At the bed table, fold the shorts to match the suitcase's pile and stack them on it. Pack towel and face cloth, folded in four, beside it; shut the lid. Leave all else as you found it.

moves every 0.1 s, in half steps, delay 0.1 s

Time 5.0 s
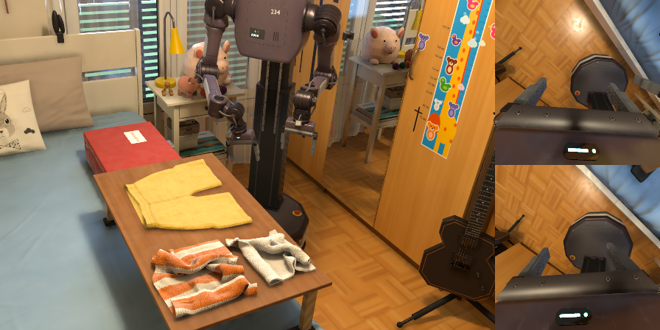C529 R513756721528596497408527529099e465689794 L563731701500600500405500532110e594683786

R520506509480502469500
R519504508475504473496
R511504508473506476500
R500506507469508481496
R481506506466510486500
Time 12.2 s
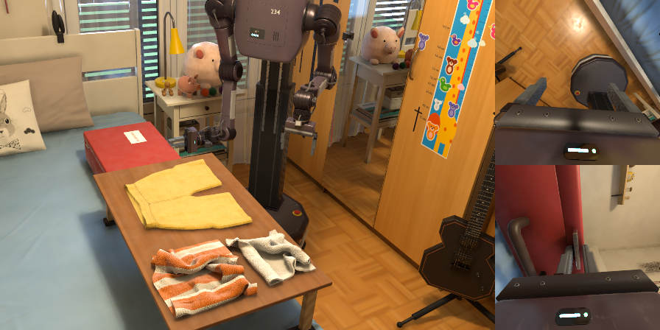C529 R426764763412500452500400500015e491687802 L563731701500600500405500532110e594683785

R500498500500500500496
hold
R499498502498500499497
hold
hold
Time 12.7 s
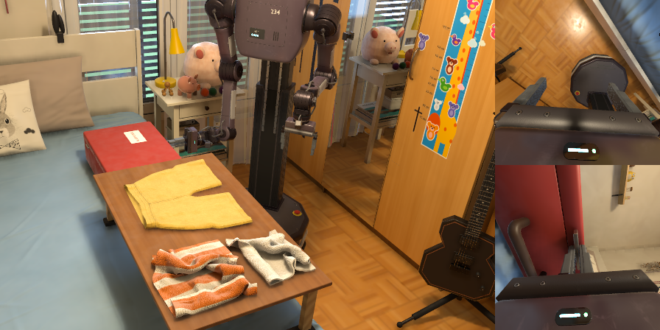C529 R426764763412500452500400500007e491687802 L563731701500600500405500532110e594683785

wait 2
R499496502
R499488502501500498500
R499476502503500495500
R497466500504500491500
R497462500505500489500
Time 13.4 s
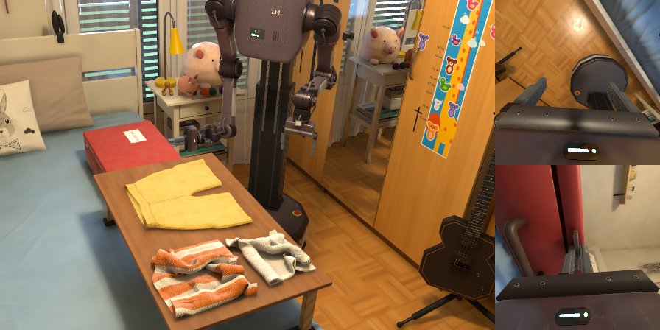C529 R426762763412503452497400498007e490686811 L563731701500600500405500532110e594683785

R494456501506500487500
R493450500508500486500
R491448499509498484500
R490450497506498485500
R488450496506500485504
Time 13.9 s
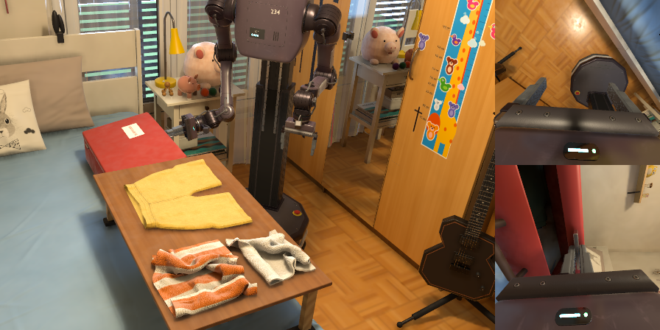C529 R424750762413519453484402491007e483676835 L563731701500600500405500532110e594683785

R486450495507500483500
R483450493507500483500
R482452494507500483500
R480452493509500484500
R479454492509500484500
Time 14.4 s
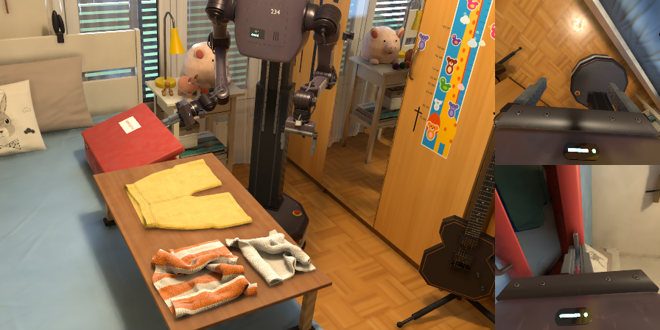C529 R421737760418535455469406483007e475665847 L563731701500600500405500532110e594683785

R475454490507502483500
R474454489507502483500
R471456489509502484500
R471458489509502484500
R468458487509502484500
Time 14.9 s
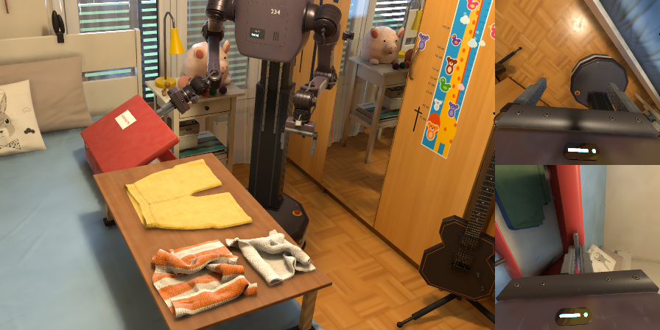C529 R416725757424551458456414476007e467658853 L563731701500600500405500532110e594683785

R466460486507502483500
R466462486507502483500
R464464485509502484500
R463464483509502484500
R463470486508502486500
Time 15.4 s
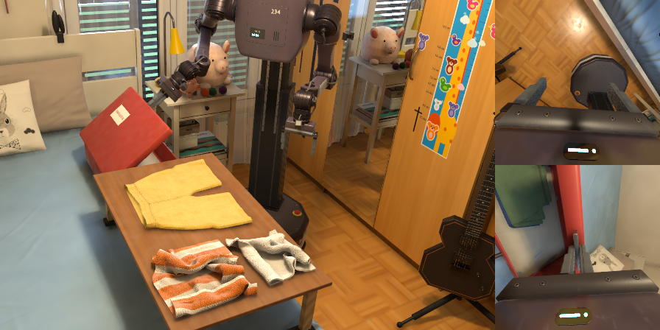C529 R408714753433565463444424469007e457652854 L563731701500600500405500532110e594683785

R474482492504502491500
R486496500
hold
hold
R492502501501502498500
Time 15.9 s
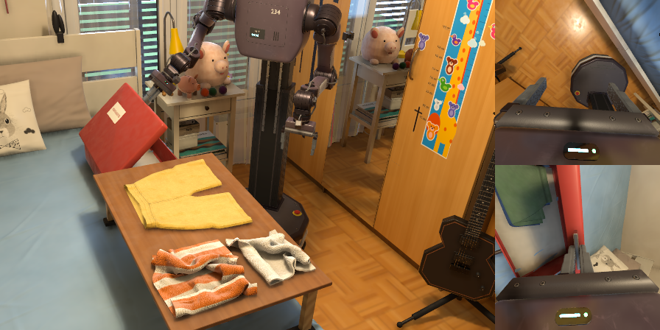C529 R404710751438570465439429466007e455650855 L563731701500600500405500532110e594683785

R481494496503502492500
R470484491506504487500
R455474488506508485500
R441470493503516482500
R449500530515520476500
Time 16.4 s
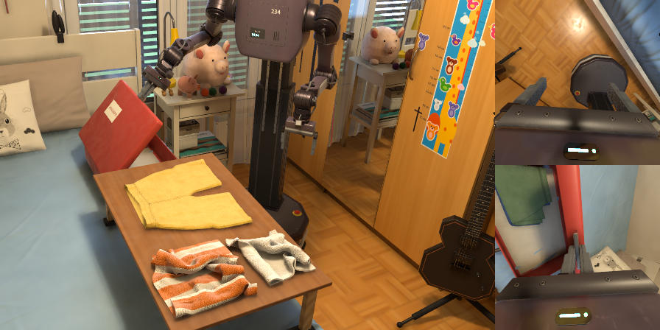C529 R397704748444577470432436465007e469671842 L563731701500600500405500532110e594683785

R484540564537502472504
R496536541537492472504
R479492468515490476504
R456446403497492480504
R449438393492492480500
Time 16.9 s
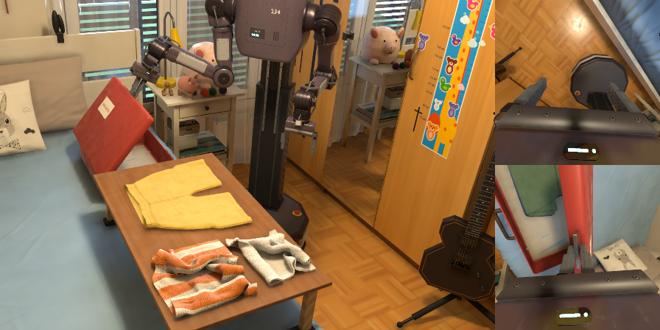C529 R388701750455588482423452458009e480688776 L563731701500600500405500532110e594683785

R453454425498496479500
R462472461503500482504
R466480476504500483500
R464482475506500482500
R461484472507500480500
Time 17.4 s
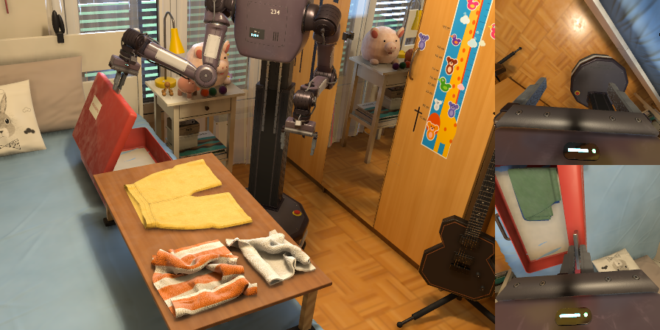C529 R377693738469594485418465455008e466680757 L563731701500600500405500532110e594683786

R459486471506500482500
R459490471507500483500
R460494474507500483500
R460498474508500481500
R458502473508500481500
